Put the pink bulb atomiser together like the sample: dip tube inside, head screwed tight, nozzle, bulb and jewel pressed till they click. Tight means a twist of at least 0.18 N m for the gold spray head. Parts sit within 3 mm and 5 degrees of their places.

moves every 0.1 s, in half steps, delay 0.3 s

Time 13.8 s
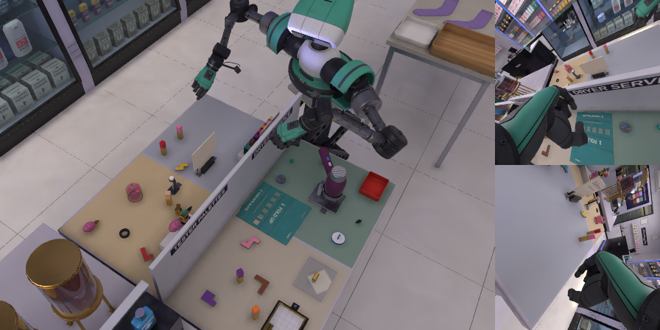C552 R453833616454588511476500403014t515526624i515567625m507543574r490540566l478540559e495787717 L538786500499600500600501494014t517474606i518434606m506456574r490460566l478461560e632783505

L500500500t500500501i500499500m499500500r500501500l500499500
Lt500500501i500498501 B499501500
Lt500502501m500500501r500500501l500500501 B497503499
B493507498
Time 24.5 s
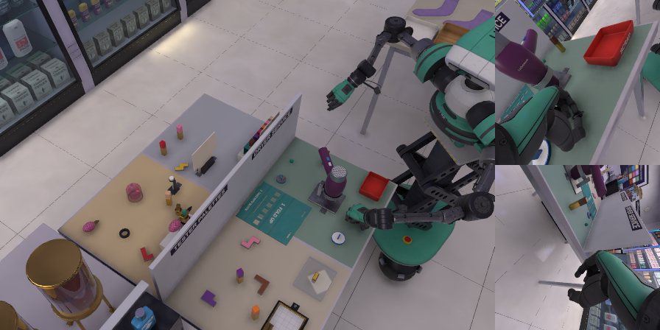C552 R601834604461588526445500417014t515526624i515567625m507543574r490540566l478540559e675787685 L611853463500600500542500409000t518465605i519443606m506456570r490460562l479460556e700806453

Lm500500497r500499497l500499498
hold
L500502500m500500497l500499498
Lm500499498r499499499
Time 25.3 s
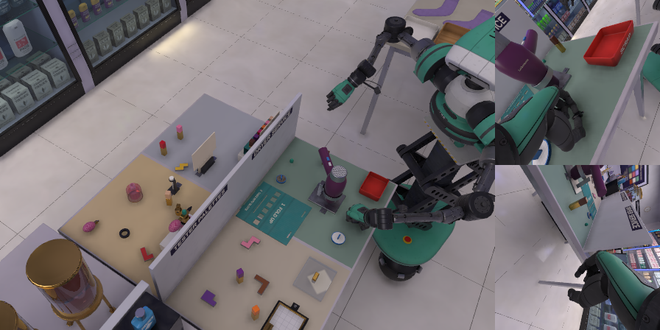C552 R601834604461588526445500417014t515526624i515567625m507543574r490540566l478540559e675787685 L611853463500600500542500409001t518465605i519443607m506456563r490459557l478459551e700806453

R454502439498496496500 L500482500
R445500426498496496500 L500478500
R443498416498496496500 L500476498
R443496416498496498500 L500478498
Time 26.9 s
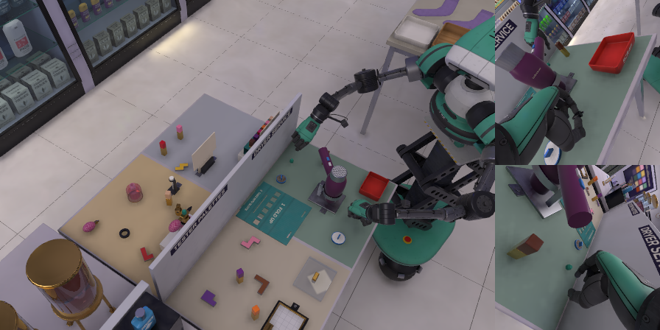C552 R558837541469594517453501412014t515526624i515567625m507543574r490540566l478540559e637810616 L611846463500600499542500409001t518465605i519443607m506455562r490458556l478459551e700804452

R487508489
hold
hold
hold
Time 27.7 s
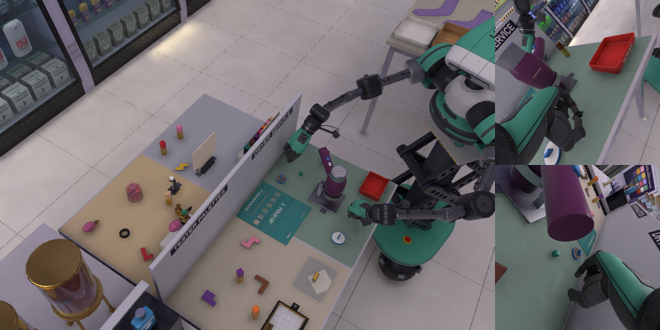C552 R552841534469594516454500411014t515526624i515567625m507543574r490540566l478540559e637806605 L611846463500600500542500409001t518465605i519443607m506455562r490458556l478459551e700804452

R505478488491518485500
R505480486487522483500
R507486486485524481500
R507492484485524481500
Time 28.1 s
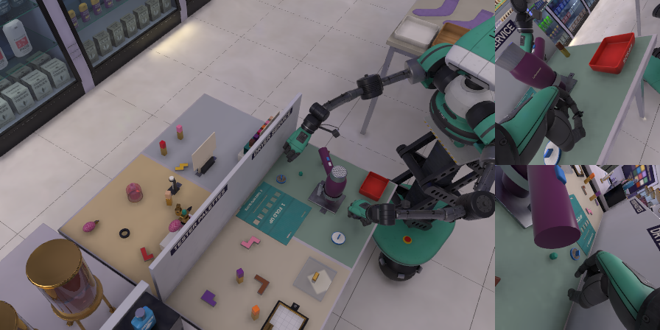C552 R553838532477596514447500415014t515526624i515567625m507543574r490540566l478540559e637803602 L611846463500600500542500409001t518465605i519443607m506455562r490458556l478459551e700804452

R507498484485524483500
R509504485485526483500
R509510485483526483500
R509512485483524485500
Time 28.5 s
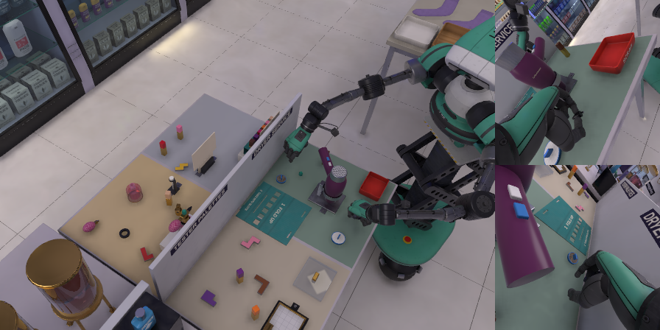C552 R555837529493600506433500426014t515526624i515567625m507543574r490540566l478540559e637801598 L611846463500600500542500409001t518465605i519443607m506455562r490458556l478459551e700804452

R511512485483524487500
R509510487481524487500
R507510488481522487500e501514510
R509508489483520489500e501516512
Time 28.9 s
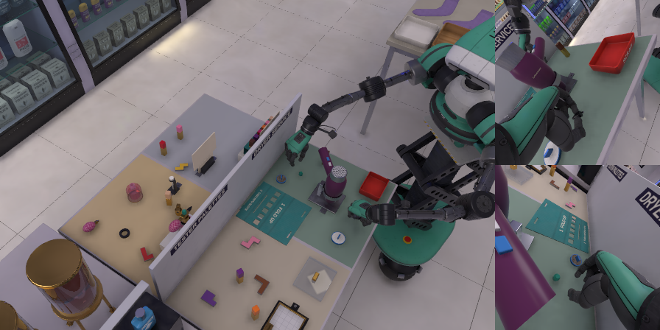C552 R558840524506599491419500442014t515526624i515567625m507543574r490540566l478540559e638803597 L611846463500600500542500409001t518465605i519443607m506455562r490458556l478459551e700804452

R507504492486516493500e503516510
R502500498490510495500
R502500500496506498500 Lt500494498i502507497r500499500
hold
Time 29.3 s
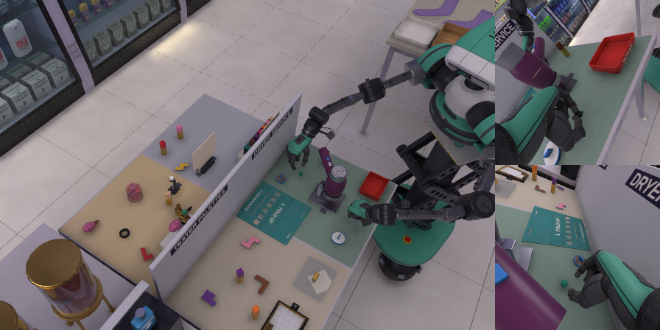C552 R559841522511597479412500453014t515526624i515567625m507543574r490540566l478540559e638806599 L611846463500600500542500409001t518465605i519443607m506455562r490458556l478459551e700804452

hold
hold
R500500498
R502504496
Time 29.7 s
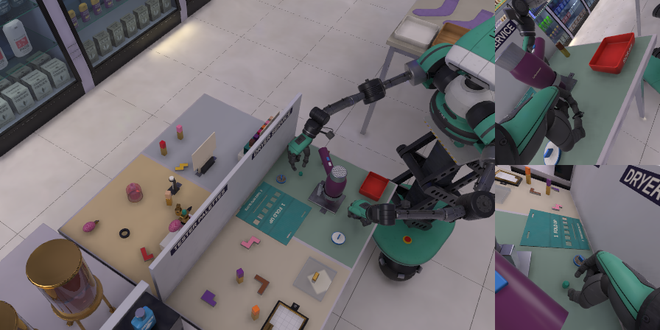C552 R559841522512597477411500455014t515526624i515567625m507543574r490540566l478540559e639807600 L611846463500600500542500409001t517466606i520444607m506455562r490457556l478459551e700804452

R504508494
R504510496
R504510496
R504508494
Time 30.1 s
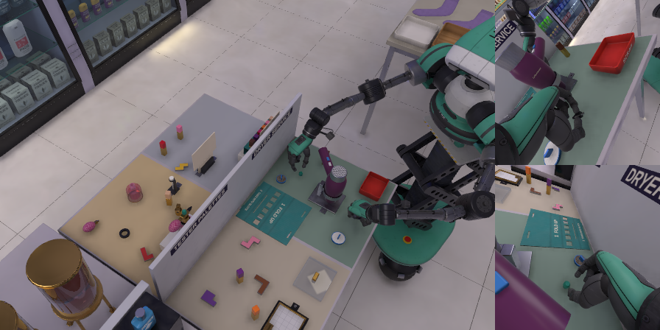C552 R560842521512597477411500455014t515526624i515567625m507543574r490540566l478540559e639807599 L611846463500600500542500409001t517466606i520444607m506455562r490457556l478459551e700804452

R504508494
R504508494
R504508494
R502510496
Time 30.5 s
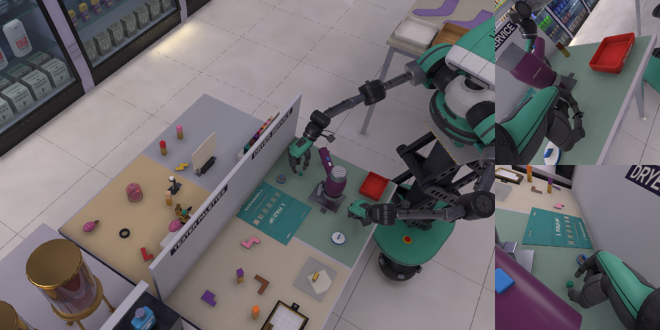C552 R560844520512597477411500455014t515526624i515567625m507543574r490540566l478540559e639808598 L611846463500600500542500409001t517466606i520444607m506455562r490457556l478459551e700804452

R502510500
R502510500
R500510500 Lt502493497i500506496
R500510500
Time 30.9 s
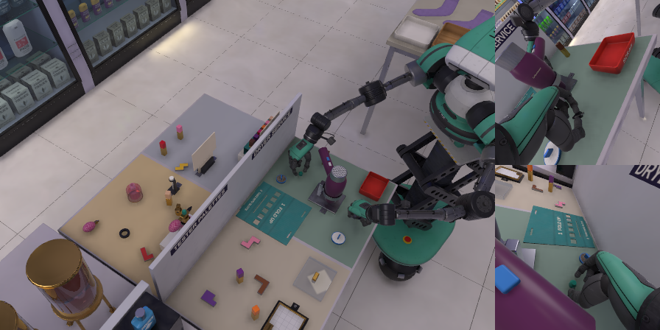C552 R561847519512597477411500455014t515526624i515567625m507543574r490540566l478540559e640809598 L611846463500600500542500409001t517466606i520444607m506455562r490457556l478459551e700804452

R500500500
hold
R500500500
hold
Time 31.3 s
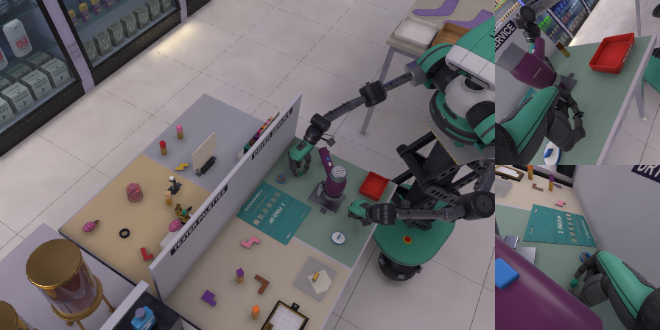C552 R561848519512597477411500455014t515526624i515567625m507543574r490540566l478540559e640809598 L612846463500600500542500409001t518466606i519444607m506455562r490457556l478459551e700804452

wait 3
R502498502t500505500i500495500
hold
Rt500505500i501495500
Rt500504500i501495500
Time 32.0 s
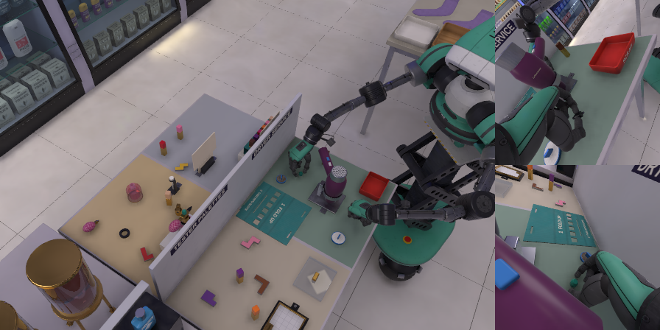C552 R561847519512597477411500455013t515527624i515566625m507543574r490540566l478540559e640810598 L611846463500600500542500409001t518466606i519444607m506455562r490457556l478459551e700804452

Rt500504500i501495500
Rt499504500i500495500
R502498500t500503499i500496499
Rt501510496i501490496m500500498r500500498l501500499
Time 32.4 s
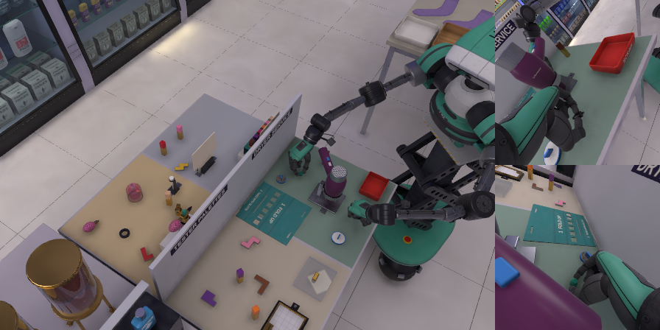C552 R561847519512597477411500455005t515532624i516561626m507543574r490540566l478540559e640810598 L611846463500600500542500409001t518466606i519444607m506455562r490457556l478459551e700804452

Rt502516494i503484493m500500497r500500497l501500497
Rt502517494m500500497
R498496500i503484494m500500497r500500497l501500498 L502498502
R494484500m500500497r500500497l500500498 L503490508500492500500
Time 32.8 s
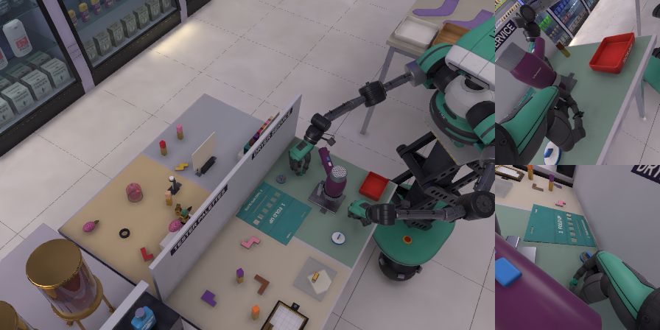C552 R561847519512597477411500455003t515533624i516559625m507543572r490540564l479540558e640810598 L611846463500600500542500409001t518466606i519444607m506455562r490457556l478459551e700804452

R490472499m500500497l500500498 L507482514500484500500
R483462513m500500497r500500497l500500498 L512470527500476500500
R484460527 L516460537500470500500
R501466544m500500497r500501497l500501498 L517452543500466500500
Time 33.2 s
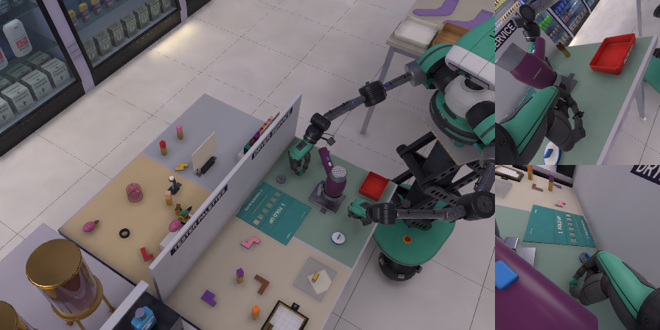C552 R560845519512597477411500455002t515534624i516559625m507543569r490540561l479540555e639808597 L612844464500600500546500411001t518466606i519444607m506455562r490457556l478459551e703804451

R525474554 L519448547500464500500
R538478559 L521446549500464500500
R544480557m500501498r499501499l500501498 L521444549502464500500t502493496i500505497
R549484553 L521442549502464500500
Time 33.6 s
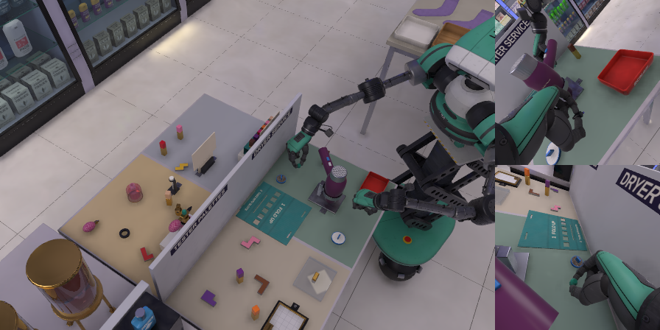C552 R560837527511597477411500455002t515534624i517559625m507544565r490541558l479541553e638809606 L616834474500600500568500427001t518466606i519444607m506455562r490457556l478459551e711802446

R549486551 L521442551502464500500
R551486551t503516495m500501499r500501499 L523440554502464498500
R551486551 L523440554500464498500
R553488550 L522440556500464498500e482474501
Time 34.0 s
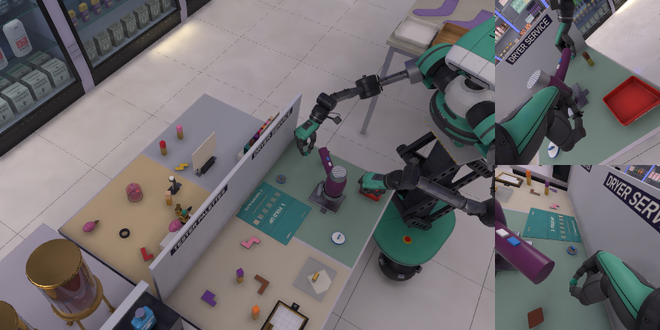C552 R569834538511597477410499456003t515534624i517559625m507545563r490541557l478541551e641817620 L620823483499600500583501445001t519465606i519443607m506455562r490457556l478459551e716798444

R553488548e518510559 L520440555500464500500
R553488548 L521440553500464500500
R555488548 L521442551502464498500
R557488546 L521444551502464498500
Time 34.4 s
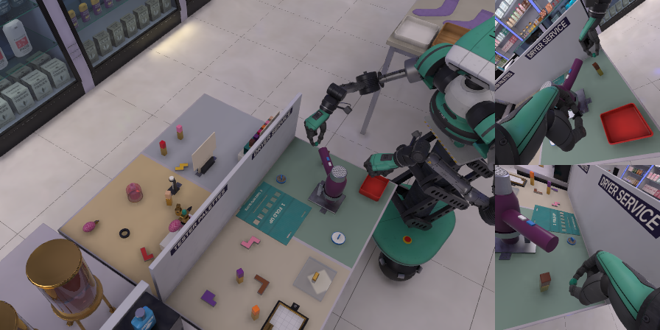C552 R580831549511597477410499456003t516534624i516559625m507545563r490542556l478542551e645821633 L625810495500600500595500469001t519465606i519443607m506455562r490457556l478459551e712793444

R557490544 L521446551500464500500
R555490542 L519446549500464500500
R554490540 L519450545500466498500e450452529
R546492533 L516456539500468498500e462440526
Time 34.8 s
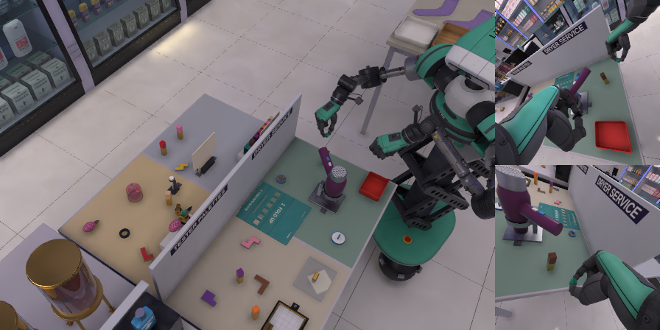C552 R592828559511597477410499456003t516534624i516559625m507545563r490542556l478542551e651823645 L629798507500600501600500496001t519465606i519443607m506455562r490457556l478459551e701788448

R536494524 L514464531500472500500e472440524
R527496516 L509476521500480500500e483458517
R517496509 L505486512500488500500e491474509
R508496505 Le498486504
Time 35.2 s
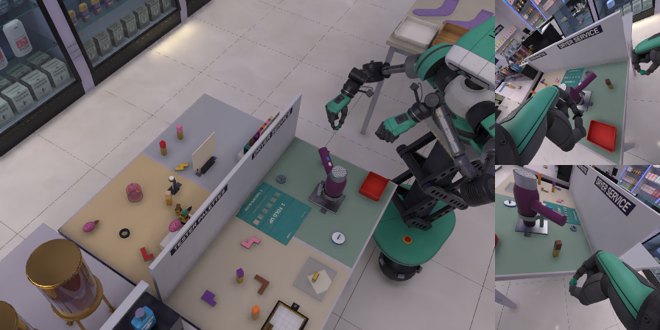C552 R603826568511597477410499455003t516534624i516559625m507545563r490542556l478542551e656823654 L633787517500600501597500524001t519465606i519443607m506455562r490457556l478459551e693776454

hold
R500500500
hold
hold
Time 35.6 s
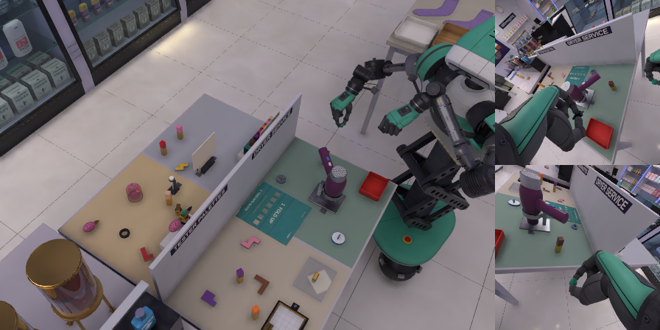C552 R606826569511597477411500455003t516534624i516559625m507545563r490542556l478542551e657823656 L634785518500600500596500529001t519465606i519443607m506455562r490457556l478459551e692773455

B500498501
B501495502
B502492504
Lt500494497i501506497 B502489505
B502485506
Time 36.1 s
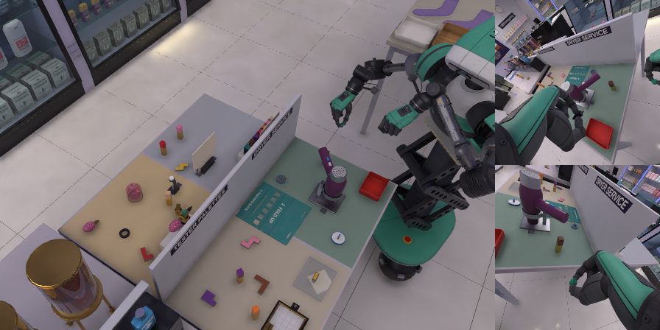C552 R605826569511597477411500455003t516534624i516559625m507545563r490542556l478542551e657823657 L634785518500600501596500529001t519465606i519443607m506455562r490457556l478459551e692773456

B503482508
B504479510
B505476511
B505473512
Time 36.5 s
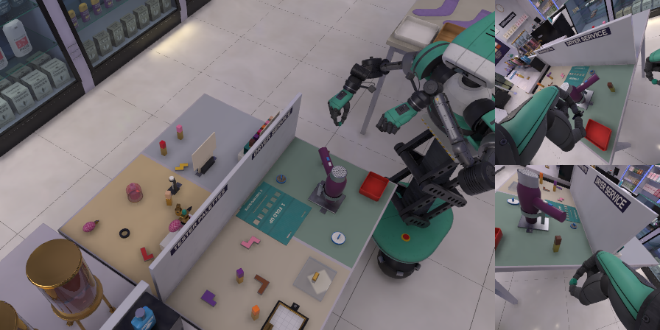C552 R603826572512597477411500454003t516534624i516559625m507545563r490542556l478542551e652823661 L632785521500600501595500530001t519465606i519443607m506455562r490457556l478459551e691773460

B506470513
B506466515
B507463517
B507461518
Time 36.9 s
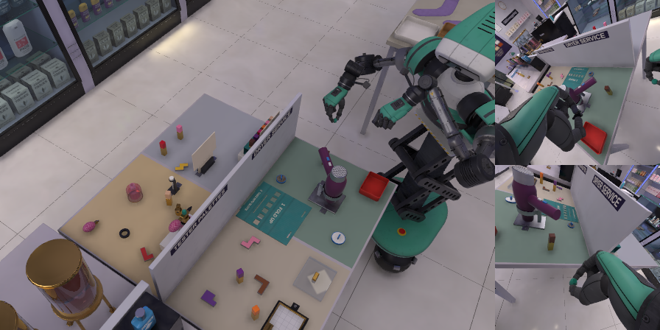C552 R597826577513597478413500451003t516534624i516559625m507545563r490542556l478542551e643823668 L629785528500600501594500534001t518465606i519443607m506455562r490457556l478459551e689773469

B508458518
B509455520
B510453521
B510451522
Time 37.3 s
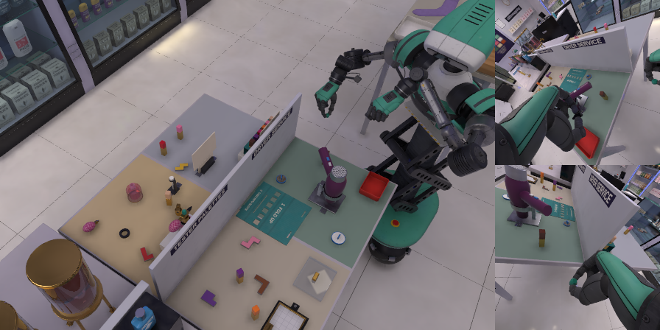C552 R588826587514597478416500446003t516534624i516559625m507545563r490542556l478542551e630823679 L622785539500600501592500539001t518465606i519443607m506455562r490457556l478459551e687773483

B510448523
B510445525
B511443526
B512441527
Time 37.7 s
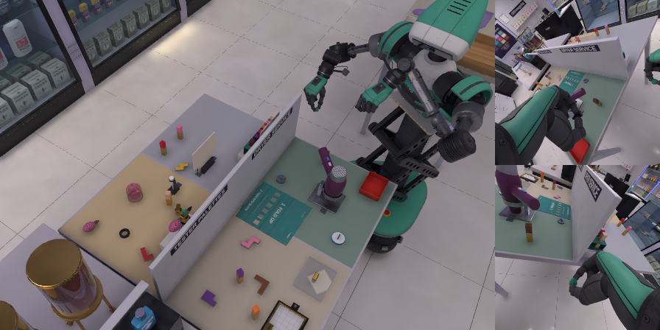C552 R577826596515597479420500440003t516534624i516559625m507545563r490542556l478542551e612823691 L614785551500600501589500545001t518465606i519443607m506455562r490457556l478459551e682773499

B513439527
L498500500 B513438528
B513436529
B513434530
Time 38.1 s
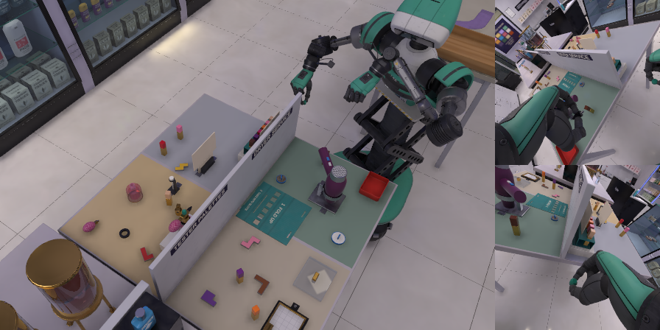C552 R562826606517597481425500434003t516534624i516559625m507545563r490542556l478542551e590823704 L603785564500600501585500552001t518465606i519443607m506455562r490457556l478459551e675773518

B513433530
B514432530
B514430531
B515429532
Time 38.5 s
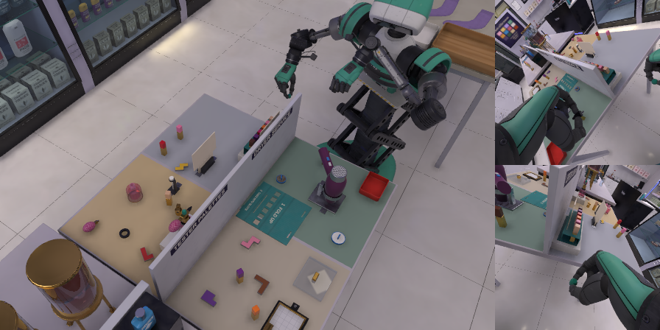C552 R548826615519597482431500428003t516534624i516559625m507545563r490542556l478542551e564823716 L592785576500600501581500559001t518465606i519443607m506455562r490457556l478459551e666773539

B515429533
B515428533
B515427533
B515426533
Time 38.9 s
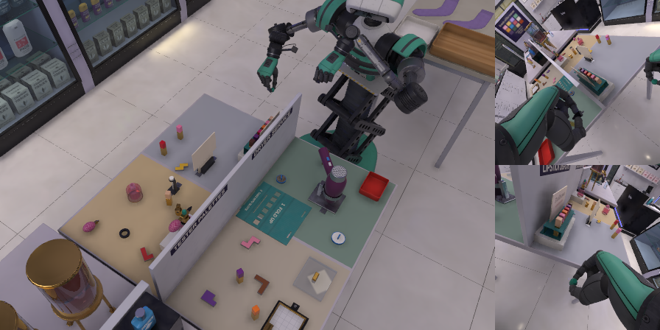C552 R529826624520597484438500422003t516534624i516559625m507545563r490542556l478542551e535823726 L576785590500600500575500567001t518465606i519443607m506455562r490457556l478459551e653773560

Lt499494498i501507497 B515426533
B515426533
B515427533
B515427533
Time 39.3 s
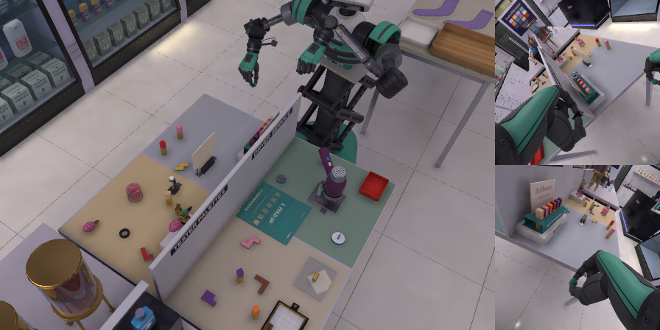C552 R508826632522597486446500416003t516534624i516559625m507545563r490542556l478542551e504823734 L558785603500600500567500574001t518465606i519443607m506455562r490457556l478459551e638773581

B515427533
B515427533
B515427532
B515428532
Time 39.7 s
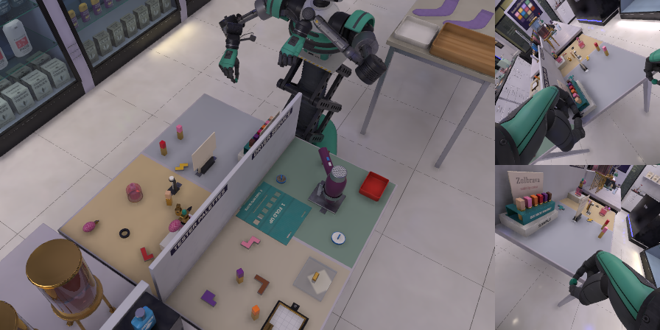C552 R484826638523597489456500410003t516534624i516559625m507545563r490542556l478542551e472823738 L537785615500600500559500581001t517466606i519444607m506455562r490457556l478459551e621773600

B515429532
B514430532
B514432531
B514433530
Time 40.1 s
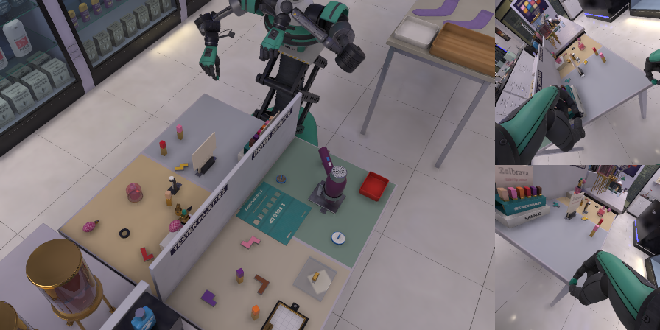C552 R464826641524597491464500407003t516534624i516559625m507545563r490542556l478542551e440823740 L520785623500600500551500586001t517466606i519444607m506455562r490457556l478459551e603773616

B513434529
B513435529
Rt504516494i502485494r500501499 B513437528
Lt501493497i501506497 B512439527
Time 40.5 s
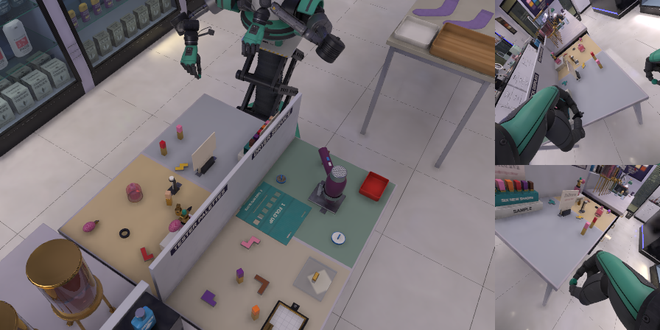C552 R441826642525597493474500403003t516534624i516559625m507545563r490542556l478542551e411823738 L499785629500600500542500591001t517466606i519444607m506455562r490457556l478459551e584773631

B512442527
Rt501516495 B511444526
B511445525
B510447523
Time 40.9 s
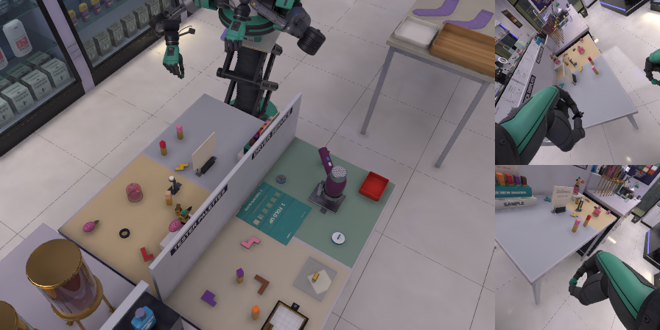C552 R425826641526597495481500402003t518534624i516559625m507545563r490543556l478542551e384823734 L483785633500600500535500594001t517466606i519444607m506455562r490457556l478459551e566773642

Rt499513496i502486495 B510450522
Rt499507498i501491498 B509453521
Rt499506498i501493498 B509455520
Rm500500501r500500501l500500501 B508458519
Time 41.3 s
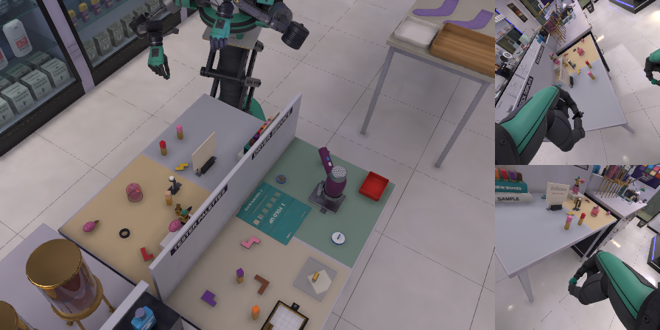C552 R407826639526597497490500401003t518534624i516559625m507545563r490543556l478542551e362823729 L465785636500600500527500596001t517466606i519444607m506455562r490457556l478459551e550773650

B508461518
Rt499507498 B507464517
B506466515
B505469514
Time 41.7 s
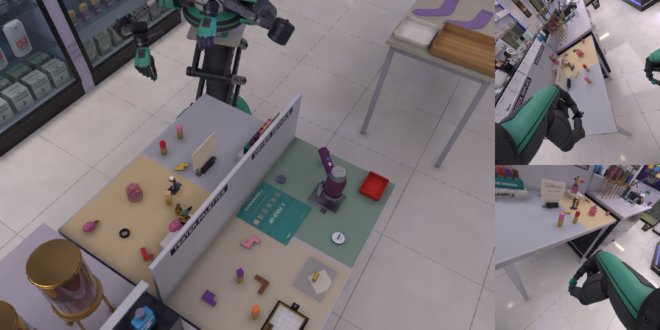C552 R396826637526597499495500400004t517533624i516559625m507545563r490543556l478542551e344823724 L454785636500600500522500598001t517466606i519444607m506455562r490457556l478459551e536773656

B505472512
B505476511
B504479509
B503482508
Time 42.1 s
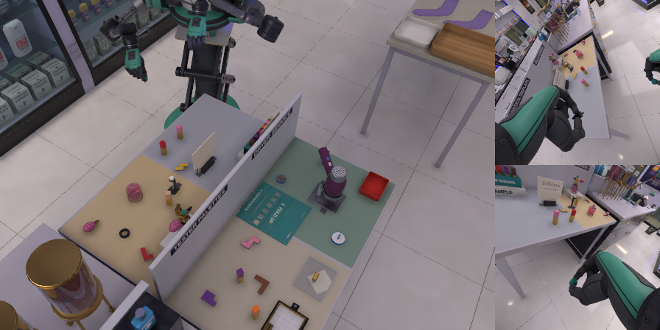C552 R385826634526597500500500400004t516534624i516560625m507545563r490543557l478542551e331823720 L444785637500600500517500598001t517466606i519444607m506455562r490457556l478459551e526773660

B503485507
B502488506
B501492504
B501495502
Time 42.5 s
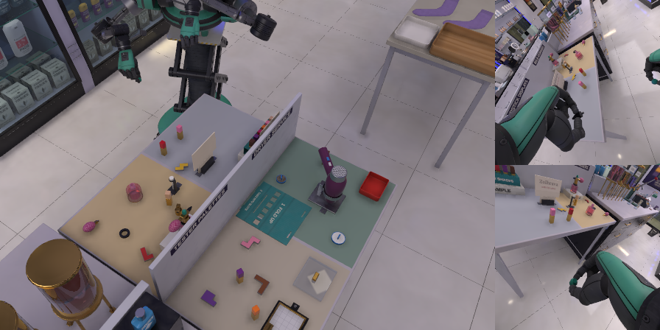C552 R380826633526597501502500400004t516534624i516560625m507545563r490543557l478542551e324823716 L439785637500600500515500599001t517466606i519444607m506455562r490457556l478459551e520773662

hold
B502497502
Lt502493496 B504494505
B506489509
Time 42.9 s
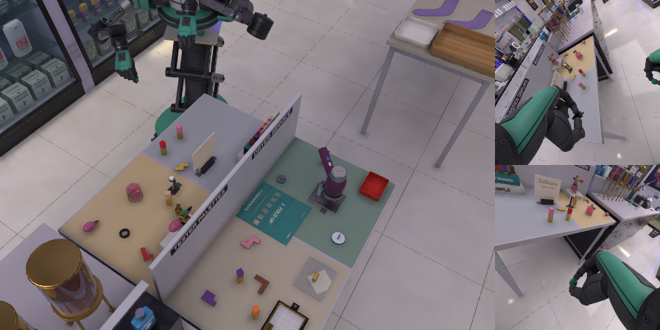C552 R378826632526597501503500400004t516534624i516560625m507545563r490543557l478542551e321823715 L437785637500600500514500599001t517466606i519444607m506455562r490457556l478459551e518773663

B509484512
B512480516
B514476519
B517472523
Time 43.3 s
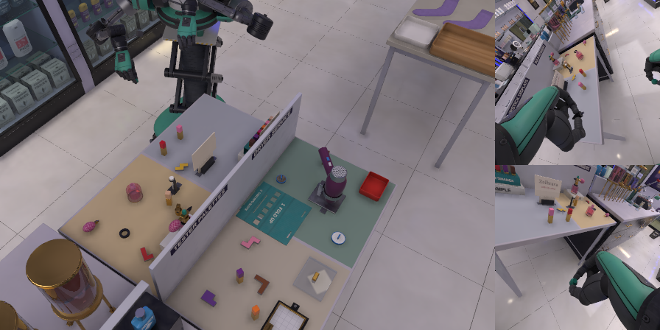C552 R377826629526597501506500400004t516534624i516560625m507545563r490543557l478542551e317823711 L435785635499600500512500599001t518465606i519444607m506455562r490457556l478459551e516773663

B519469526
B521465529
B524461531
B526458534
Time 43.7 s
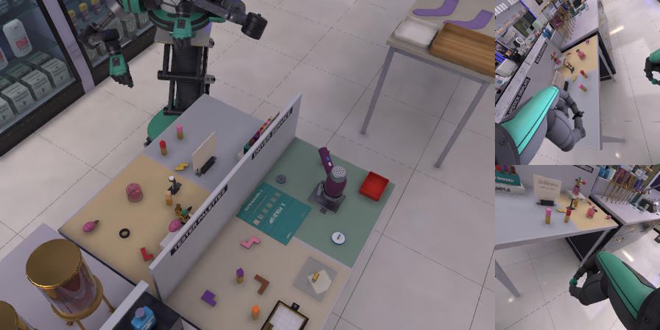C552 R372826620526597503512500401004t516534624i516560625m507545563r490543557l478542551e307823697 L430785630499600500505500600001t518465606i519444607m506455562r490457556l478459551e509773663

B528455537
B530452539
B532450541
B533448544
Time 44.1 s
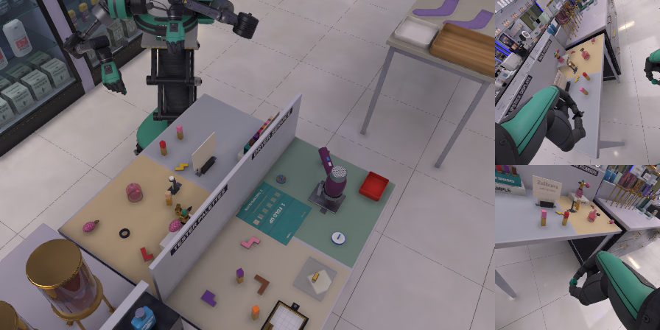C552 R366826605525597506523500403004t516534624i516560625m507545563r490543557l478542551e294823676 L423785621499600500494500600001t518465606i519444607m506455562r490457556l478459551e498773662

B535445546
B536443547
B537441548
Rt499506498i501492497 B538440549
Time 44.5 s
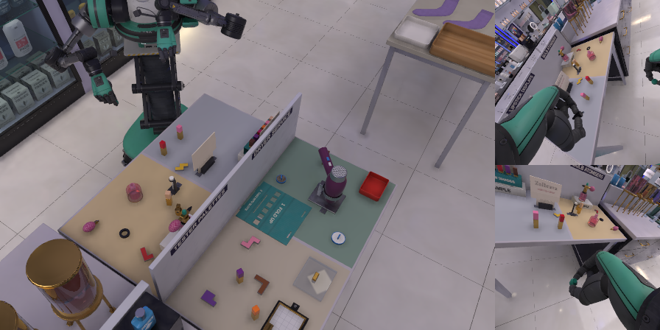C552 R362826586524597509535500406004t516534624i516560625m507545563r490543557l478542551e280823646 L415785609499600500481500598001t518465606i519444607m506455562r490457556l478459551e484773660

B539439550
B539439551
B540438552
B540438552
